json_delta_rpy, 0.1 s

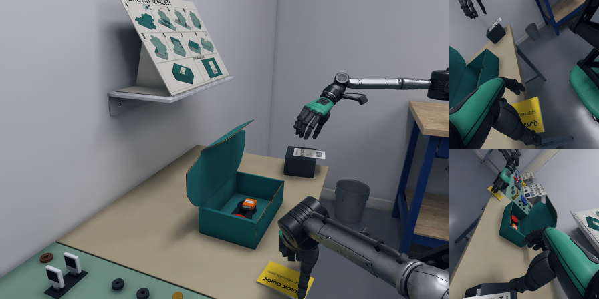R 466 -307 174, 26 20 -94, 22 94 26, 76, tips 15 1 125, 21 92 126, 4 93 126, -13 93 122, -28 94 108. L 370 200 37, 0 1 -100, -18 98 1, 92, tips 15 7 124, 24 -100 125, 6 -100 125, -10 -40 66, -21 -39 60. Base. Camera 301 741 521, 39 -84 -37, -90 -43 1

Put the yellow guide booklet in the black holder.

{"left": {"position": {"x": -0.9, "y": 0.5, "z": -0.6}, "rotation": {"roll": -0.1, "pitch": -0.2, "yaw": -4.7}, "grip": 0.97}}
